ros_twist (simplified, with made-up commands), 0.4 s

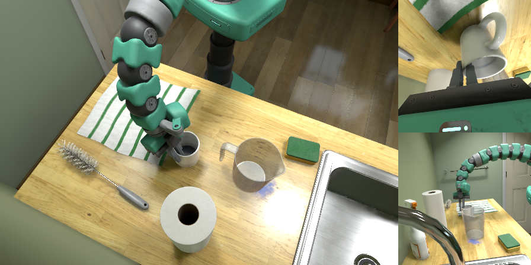R 616 375 988, -7 42 -91, -99 -14 1, 8. Camera 783 620 1699, -32 -32 -89, -71 71 1

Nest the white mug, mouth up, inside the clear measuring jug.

twist: {linear: {x: 0.000, y: -0.008, z: 0.081}, angular: {x: 0.00, y: -0.01, z: -0.18}}
gripper: {position: 0.000}
